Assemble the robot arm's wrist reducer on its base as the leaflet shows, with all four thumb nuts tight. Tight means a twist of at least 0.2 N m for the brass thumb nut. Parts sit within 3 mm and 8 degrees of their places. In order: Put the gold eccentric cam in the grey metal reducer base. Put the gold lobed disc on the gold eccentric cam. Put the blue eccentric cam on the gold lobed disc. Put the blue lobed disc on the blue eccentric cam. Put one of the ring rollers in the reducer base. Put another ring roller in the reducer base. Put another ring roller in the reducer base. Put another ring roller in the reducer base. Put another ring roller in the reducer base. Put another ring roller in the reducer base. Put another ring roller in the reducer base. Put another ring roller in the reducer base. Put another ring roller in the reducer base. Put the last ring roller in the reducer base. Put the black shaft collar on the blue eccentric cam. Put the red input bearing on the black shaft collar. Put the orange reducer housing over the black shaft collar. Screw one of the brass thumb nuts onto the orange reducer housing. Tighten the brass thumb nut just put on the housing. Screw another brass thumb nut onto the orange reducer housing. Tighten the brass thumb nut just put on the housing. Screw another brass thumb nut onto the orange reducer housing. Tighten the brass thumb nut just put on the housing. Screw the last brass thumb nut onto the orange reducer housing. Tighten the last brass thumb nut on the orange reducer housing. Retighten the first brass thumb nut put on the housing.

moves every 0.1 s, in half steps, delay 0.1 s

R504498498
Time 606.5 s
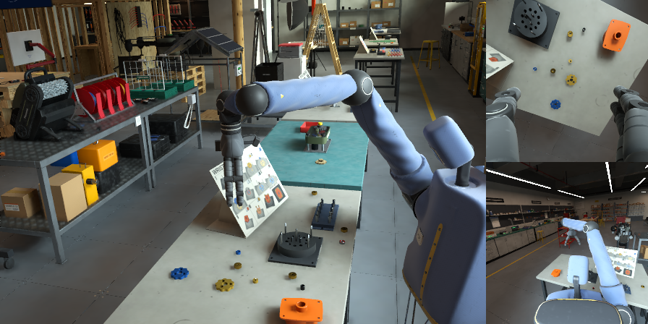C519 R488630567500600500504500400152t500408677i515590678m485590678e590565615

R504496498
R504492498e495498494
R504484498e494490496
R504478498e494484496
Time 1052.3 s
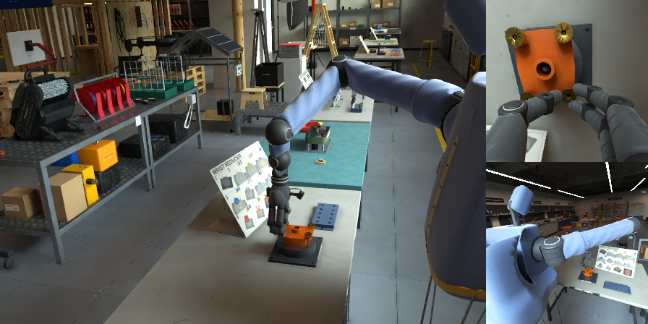C519 R526689607500600499458499409014t500481676i515519678m485514677e593561681

R504496496500552500500t500524489i500480492m500486494e504506503
R504496496500546500500t500525488i500479491m500485493
R503498496501530502500i500481492m500483493
R501498497m500482492
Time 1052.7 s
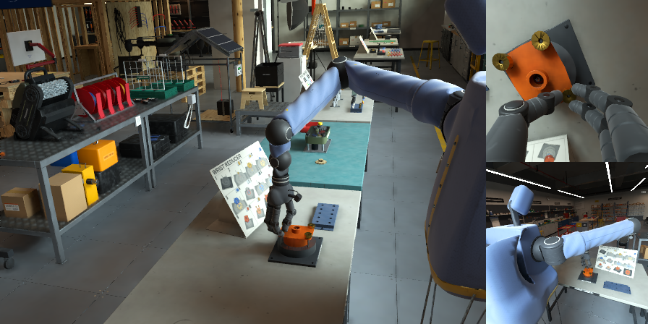C519 R527689607500600500426500433011t500482676i515517678m485515677e594563681

hold
hold
R499498498500516500500
R501498497500526500500
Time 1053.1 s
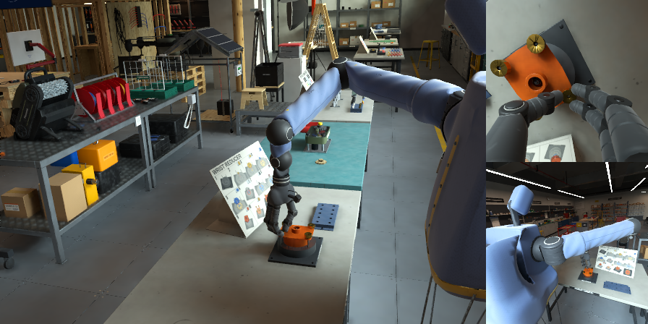C519 R527689607499600500423499436011t500482675i515517678m485515677e594563681

R501498497500520500500
hold
hold
R501498497500516500500
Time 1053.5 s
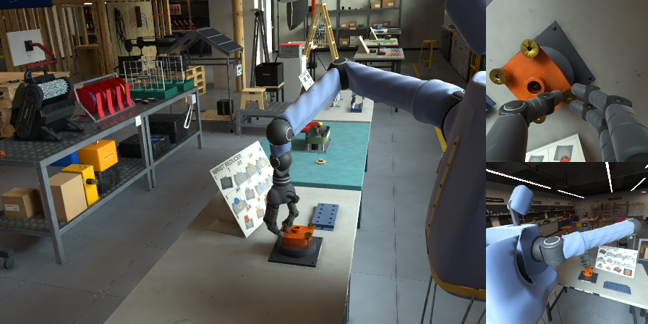C519 R527689607500600500416500446011t500482675i515516678m485516677e594564681

R501498497500528500500
R501498497500520500500
R499498498500508500500
hold
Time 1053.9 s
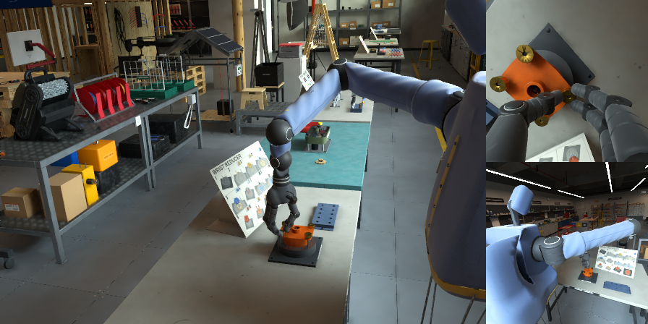C519 R527689607500600500410500456011t500482675i515516678m485516678e594564681

hold
R499498498500516500500e504500503
R501498497501526502500
R501498497501520502500
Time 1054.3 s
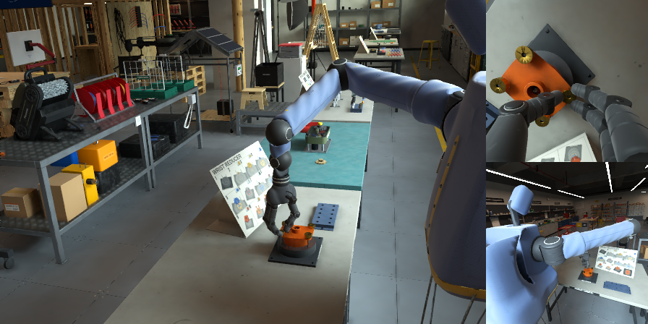C519 R527689607500600500408500460011t500482675i515516678m485516678e593564681

R500498500498510501500
Rt500523489m500479491
hold
R499498498501504502500
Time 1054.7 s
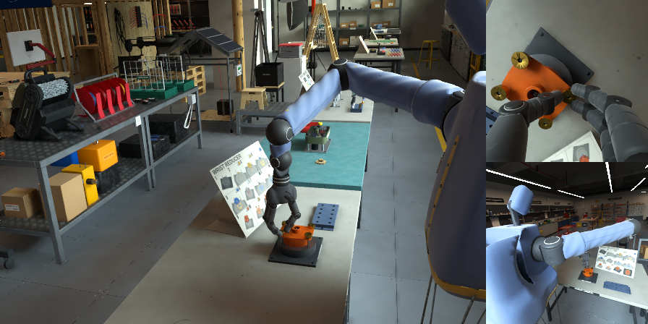C519 R527689607500600500405500468011t500482675i515516678m485517678e594565682

R499498498501516502500
R499498498500526500500
R500498500500520500500
hold
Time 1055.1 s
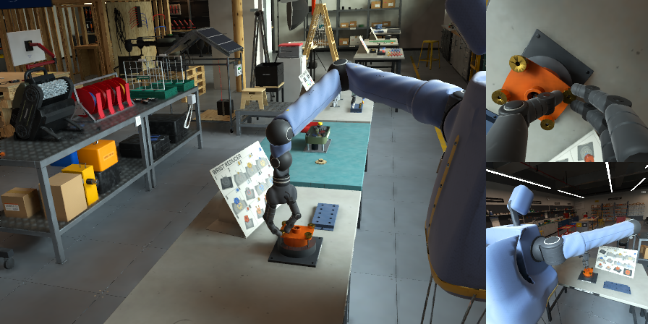C519 R527689606500600500403500477011t500482675i515516678m485517678e594565682

hold
R502498499500516500500
R502498499500528500500
R500498500501522502500e506502504
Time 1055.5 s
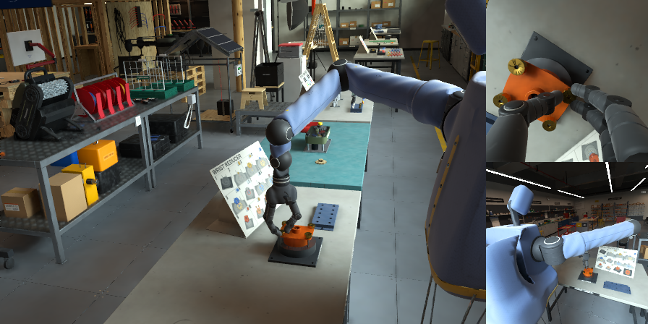C519 R527689606500600500402500483012t500482675i515516678m485517678e594565682

R500498500501510502500
hold
hold
R500498500500518500500
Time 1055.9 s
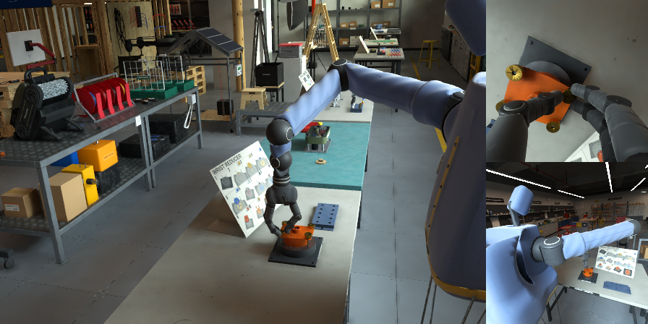C519 R527689606500600500400500491012t500482675i515516678m485517678e594565682

R502498499500528500500
R502500499501522502500
hold
hold
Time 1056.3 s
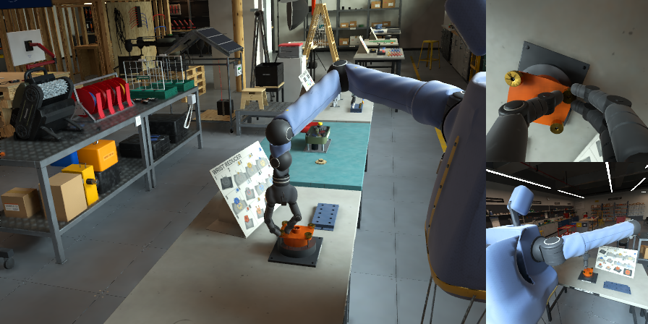C519 R527689606500600500400500503012t500482675i515516677m485517678e594566682

R500500500500504500500t500517493i500488495m500483493
Rt500506498i500496498m500494498
Rt500499500i500501500m500501500
Rt500498500i500502500m500502500
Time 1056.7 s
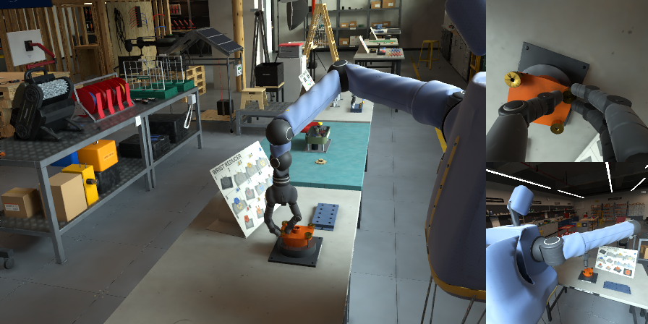C519 R527689606500600500400500503013t500482676i515516678m485518678e594566682

Rt500498500i500504500m500503500
Rt500498500i500504500m500503500
R503498501m500503500
Rt500498499i500502500
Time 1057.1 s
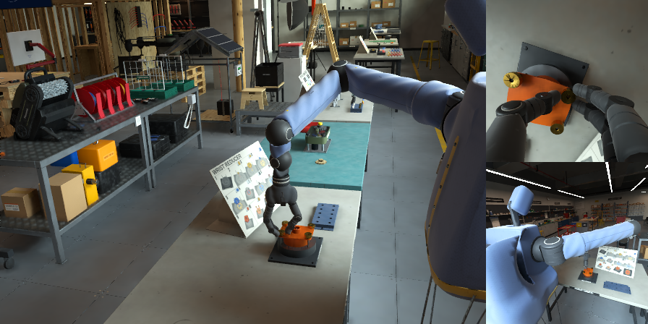C519 R527689606500600500400500505020t500478676i515520678m485521678e594566682

Rt500499500
Rt500501500
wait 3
R501492497
R501484497i500499499
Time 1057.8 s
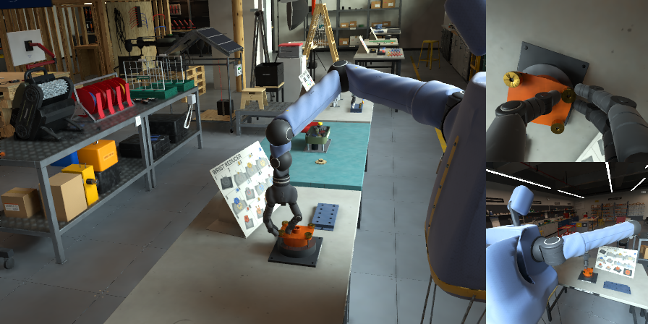C519 R527689607500600500400500505022t500478676i515522678m485523678e594566682

R503474496
R503468496500496500500t500499500i500501500m500501500
R504470496500480500500t500498501e507480501
R510476493500458500500t500497501i500502501e507482501
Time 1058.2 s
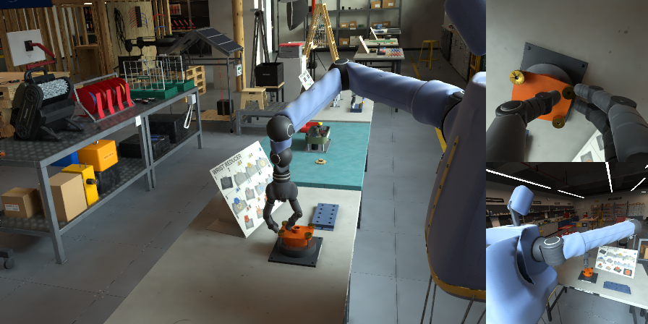C519 R527685607500600500400500505021t500478676i515521677m485523678e595564682

R513482491500434500500e512486505
R518486491500418500500e511490504
R521488492502412499500i500501500e508490503
R521488492502410499500e508490503
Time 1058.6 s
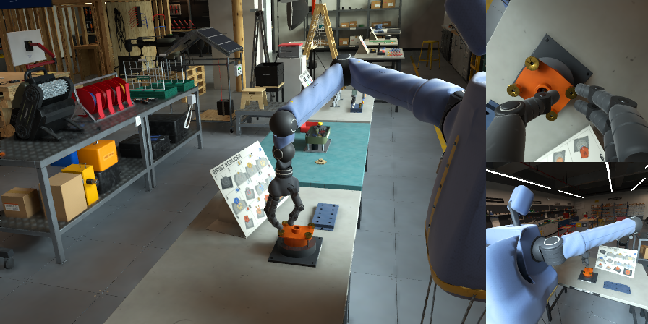C519 R530681605499600500408499461025t500476677i515523678m485524678e597560682

R520490490500410500500e510490502
R520492490500408500500
R521494492502408499500
R521494492502408499500e508494503
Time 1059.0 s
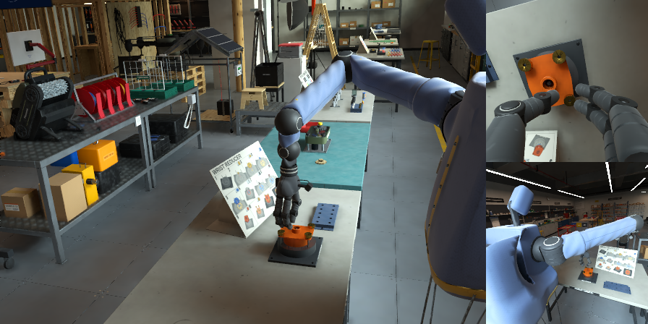C519 R533679604499600500446499416026t500475677i515524678m485524678e598557683

R521496492502410499500e508492503
R518496491502410499500e505494502
R520496490500408500500e512496505
R520498490499408498500e508498503
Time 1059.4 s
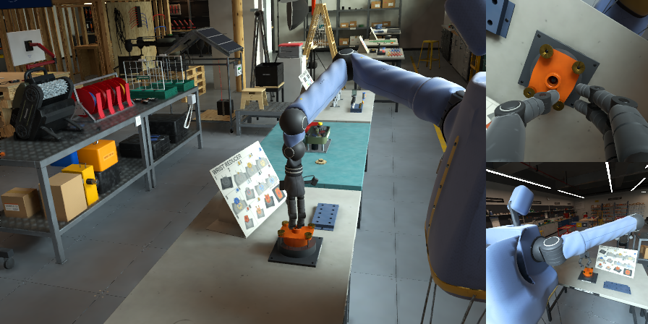C519 R538679603499600500519500402026t500475677i515524678m485524678e599555683

R521498492502410499500e509500504
R520500490502410499500e507502505
R520500490500408500500e508502503
R518502491500410500500e509498504
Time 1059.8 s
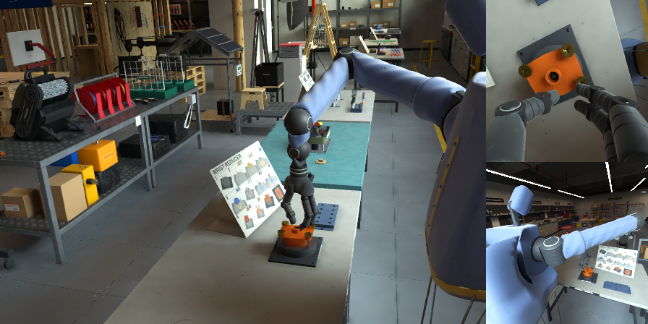C519 R541679602500600500571500429026t500475677i515524678m485524678e600554683

R521504492500410500500e508502503
R522508491500408500500e508502503
R521512492500410500500
R518516491500416500500
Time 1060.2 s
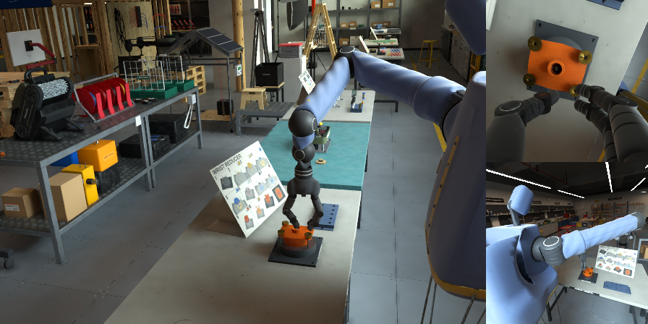C519 R545680600500600500599500490026t500475677i515524678m485524678e600553683

R514522493502434499500
R511524495502454499500
R505516497500476500500
hold
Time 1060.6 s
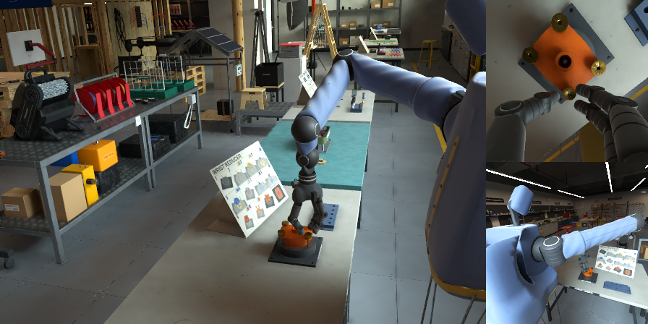C519 R549685599500600500588500547026t500475677i515524678m485524678e599556683

R503498496
hold
R501498497
R502506499500494500500e506502504
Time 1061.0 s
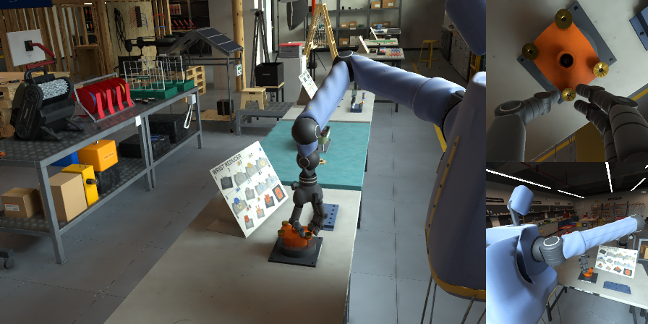C519 R549686599500600500587500550026t500475677i515524678m485524678e599557683

R504514498500488500500t500504500i500496500m500495500
R503510496500490500500t500505500i500495500
R501502497500494500500t500505500m500494500
Rt500502500i500495500m500494500
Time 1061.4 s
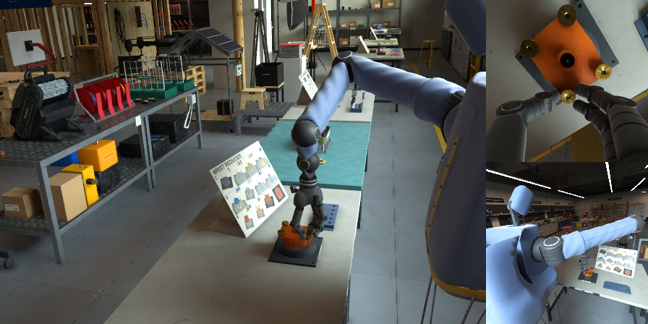C519 R549689599500600500584500555020t500478677i515521678m485521678e599558683

Rt500499500i500495500m500494500
Rt500501500i500499500m500499500
Rt500511496i500494498m500493497
R500498496500504500500t500522491i500487494m500486493
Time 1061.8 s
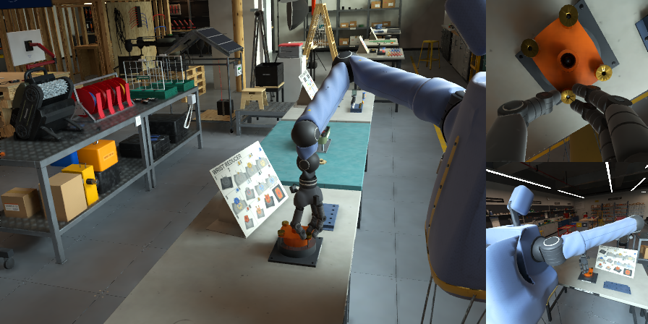C519 R549689599500600500583500556017t500478677i515518678m485517679e599558683

R500498496500524500500t500528486i500481491m500480490
R499496498500548500500t500526487
R500496500501568502500i500481492m500480492e510506506
R500496500501580502500t500525488
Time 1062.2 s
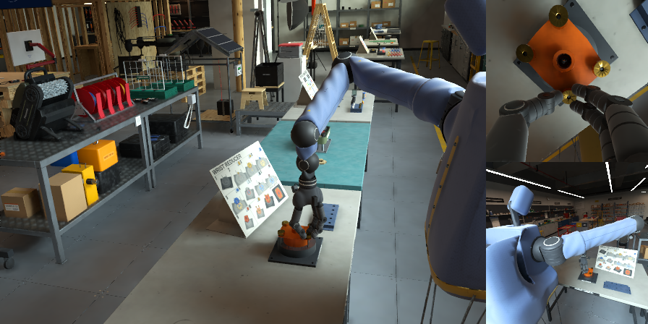C519 R549689599500600499592500540012t500482676i515517677m485516678e599559683

R500496500500586500500e510506506
R500496500500586500500
R500496500500584500500
R500496500500584500500e510506506
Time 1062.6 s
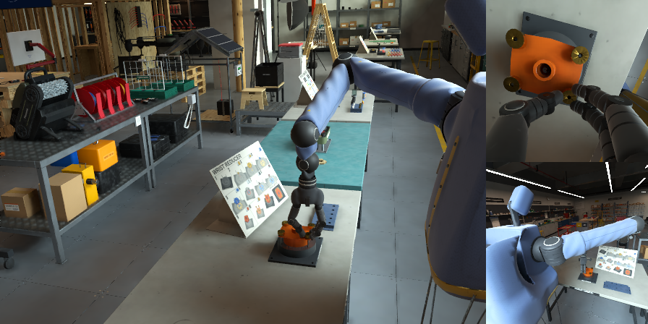C519 R549689599500600500598500480012t500482676i515517677m485516678e599560684

R500496500500576500500
R500496500501560502500
R502494499501536502500
hold
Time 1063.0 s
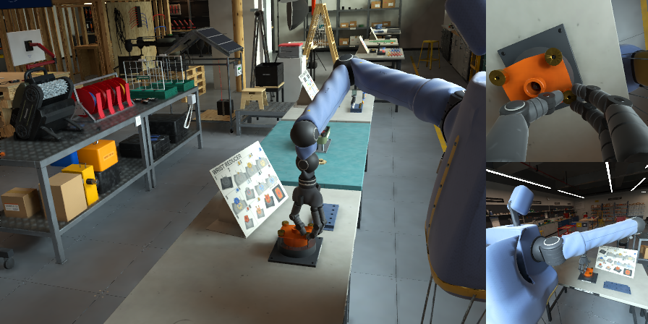C519 R549689600500600500573500432012t500482676i515517677m485516678e600561684

hold
hold
hold
R499496498500512500500
R499496498500524500500
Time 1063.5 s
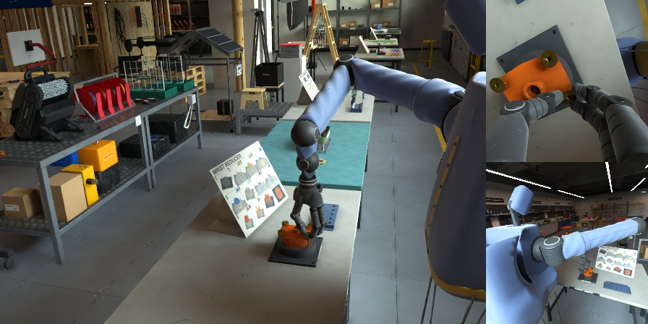C519 R549689600500600500569500428012t500482676i515517677m485516678e601561684

R499496498500518500500
hold
R501496497503502501500
hold
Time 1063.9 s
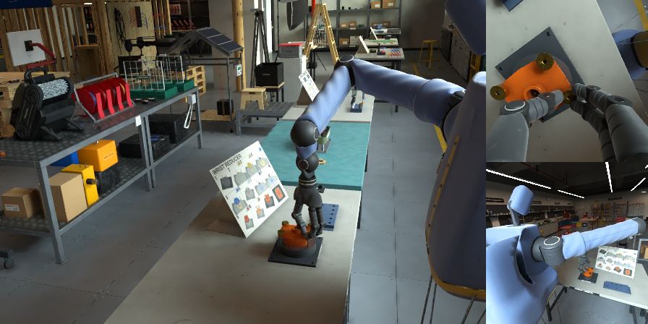C519 R549689600500600499561499420012t500483676i515517678m485516678e601562685

hold
R500496500500514500500e509496504
R500496500500524500500
R501494497501518502500t500524489i500480492m500479491
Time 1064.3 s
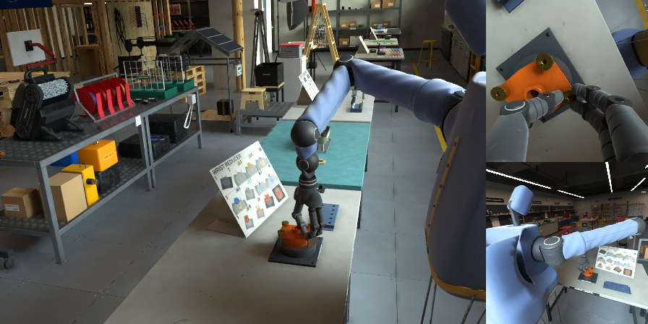C519 R549689600500600500557500418012t500483676i515517678m485516678e600561684

hold
R499496498500502500500
hold
hold
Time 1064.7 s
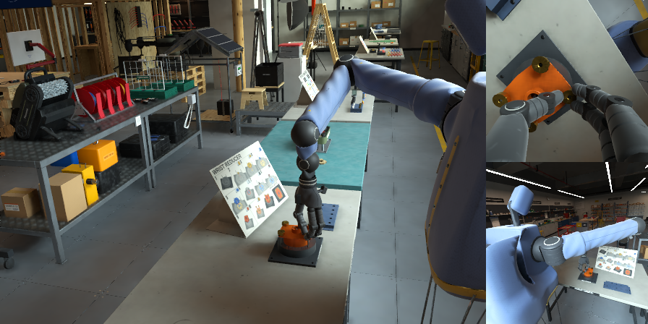C519 R549689600500600500550500414012t500483676i515517678m485516678e601561684

R501496497501514502500
R502496499501524502500
R500496500500518500500
R499496498
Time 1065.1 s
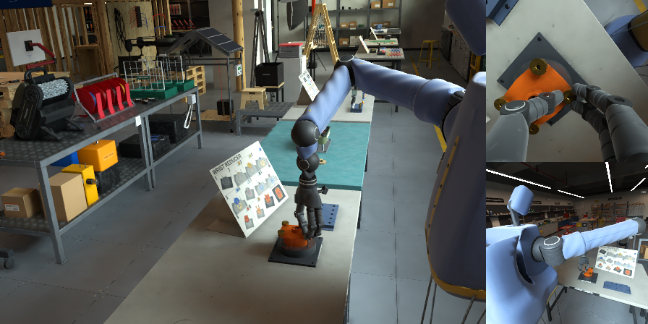C519 R549689600500600499544500410012t500483676i515517678m485516678e601562685

hold
hold
R501496497503514501500
R501496497503526501500
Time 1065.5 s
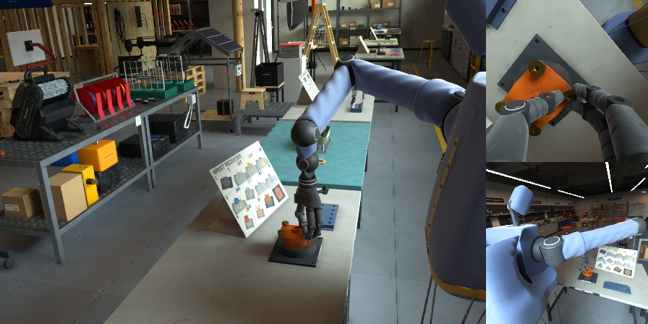C519 R549689600500600499538499408012t500483676i515517678m485516678e601562685

R499496498500520500500
hold
hold
R499496498501514502500e505496502
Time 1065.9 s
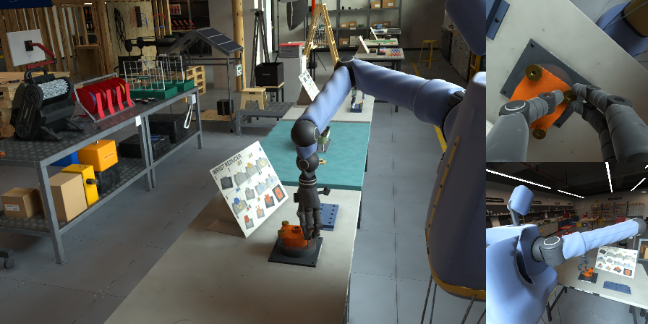C519 R549689600500600499528499404012t500483676i515517678m485516678e601562685

R500496500501526502500
R500496500500520500500
Ri500479491
R499496498
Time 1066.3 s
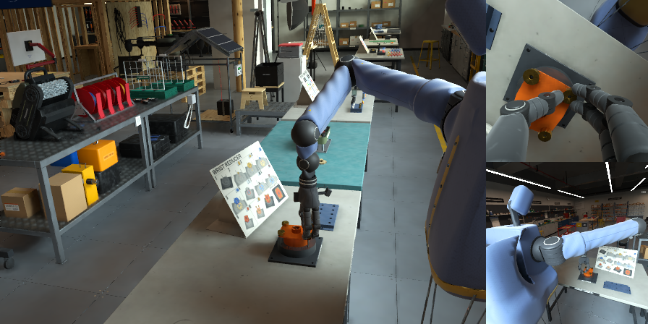C519 R549689600500600499516499401012t500483676i515518678m485516678e602562685

R499496498503500501500
hold
hold
R500496500500514500500
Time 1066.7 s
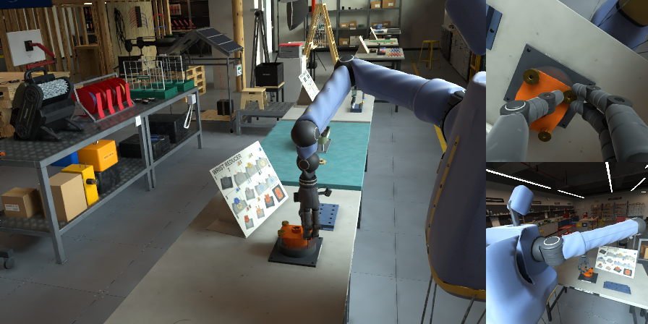C519 R549689600500600500516500401012t500483676i515517678m485516678e601562685

R500496500500526500500
R500496500500520500500
hold
hold
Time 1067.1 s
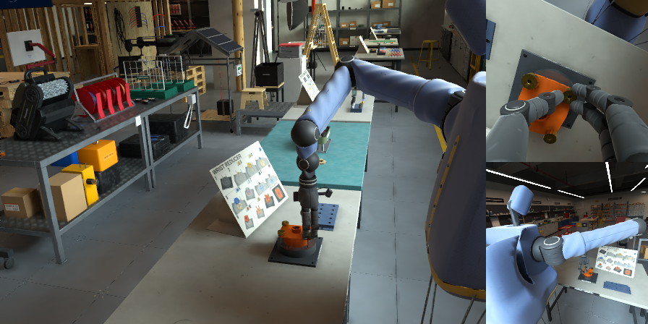C519 R549689600500600499504499400012t500483676i515517678m485517678e602563685

R499496498503514501500
R500496500503526501500
R500496500501520502500
hold
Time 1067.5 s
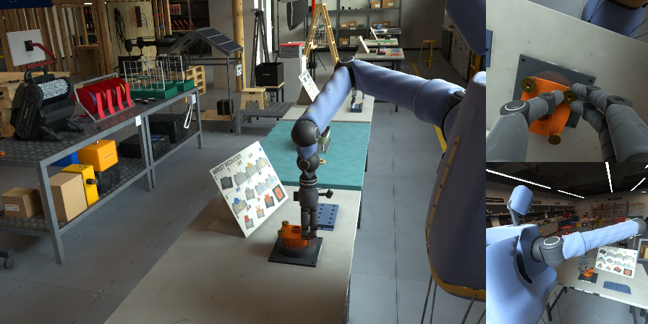C519 R549689600500600500495500400012t500483676i515517678m485517678e601563685

R500496500500502500500
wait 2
Rt500518492i500484493m500483493
Rt500506498i500494498m500494498
Rt500499500i500501500m500501500
Rt500498500i500502500m500502500
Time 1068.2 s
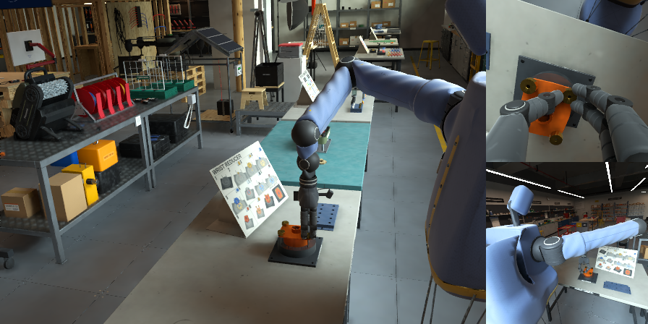C519 R550689600500600499492499400012t500482676i515518678m485517678e602563685

R499496498t500497500i500503500m500503500
Rt500496500i500503500m500503500
Rt500495500i500504500m500505500
Rm500504500
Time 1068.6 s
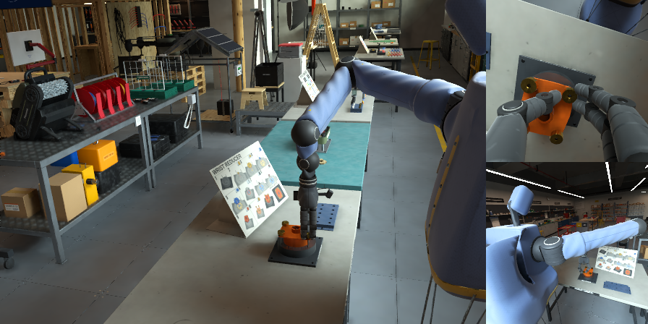C519 R549689600500600499491499400021t500478676i515522678m485521679e602563685

Ri500503499
Rm500500499
Ri500499500
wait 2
R502494495500480500500e501494497
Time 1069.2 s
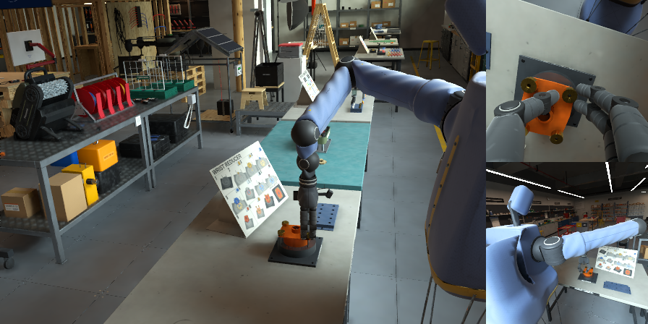C519 R549689600500600499491499400026t500475676i515524678m485523678e602563685

R501490493502458499500
R499488494502442499500
R500490496500436500500
R501496497500432500500e505498502
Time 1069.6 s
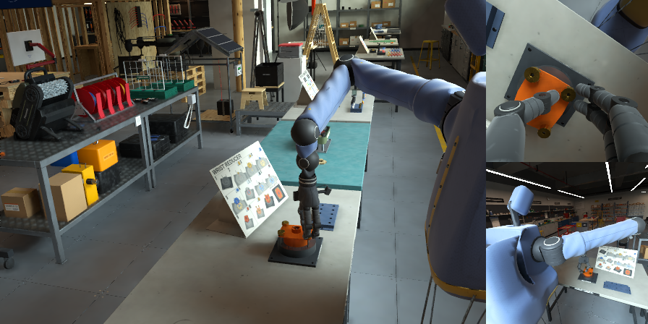C519 R549688600500600500518500402026t500475676i515524678m485523678e600561684

R500502496500432500500
R500506496500438500500
R502506495500450500500t500504500i500496500m500497500e504502503
R501502497500470500500i500495500m500496500
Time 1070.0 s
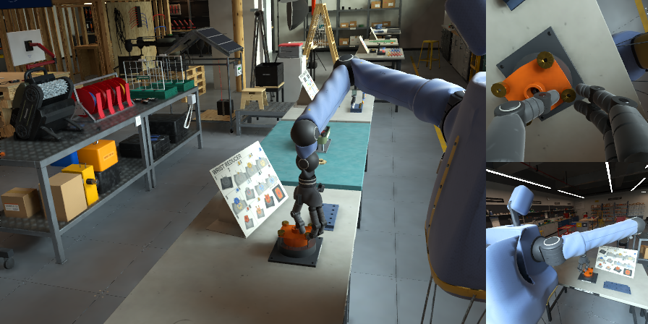C519 R549688600500600500566500425026t500475676i515524678m485523678e600561684

R500498496501486502500t500504500i500495500
Rt500504500i500495500m500496500
R501496497500500500500t500499500i500500499m500496500
Ri500501500
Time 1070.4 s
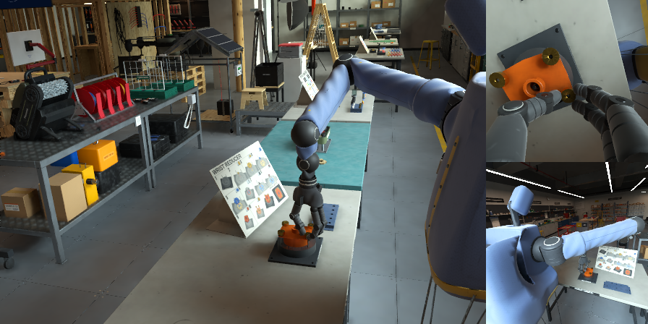C519 R549689599500600500573500432018t500479677i515520678m485519678e600560684

R501498497m500496501
R501498497500504500500m500496500
R501498497500518500500t500505499i500496499m500498499
R502498499500532500500t500514495i500489496m500491496
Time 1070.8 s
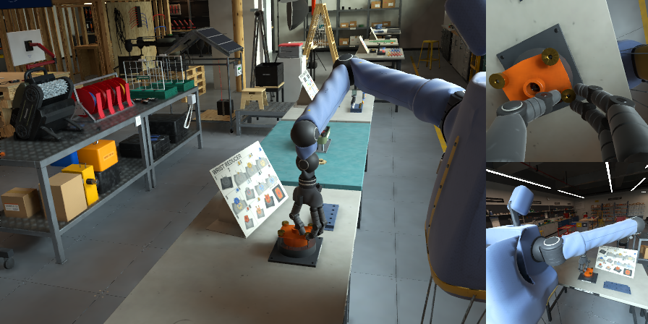C519 R549689599500600500571500430018t500478676i515521678m485516679e600561684

R502496499500540500500t500520492i500484494m500486494
R502496499500540500500t500517493i500486495
R502496499501526502500t500518492i500485494m500485493
Rt500520491i500483494m500483493
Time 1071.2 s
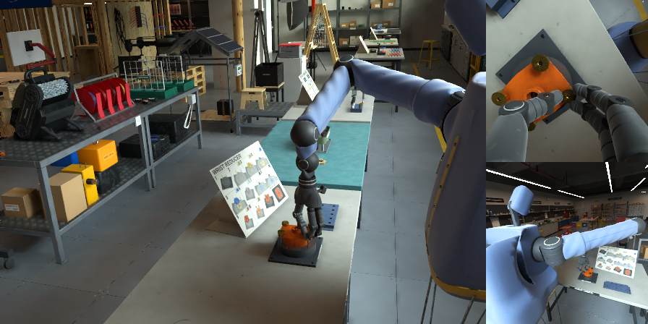C519 R549689600500600499549499413013t500481676i515519678m485515678e600562685

Rt500523489i500481492m500481491
Rt500524489i500480492m500480491
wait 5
R502494499500514500500e504496500
R502494499500524500500
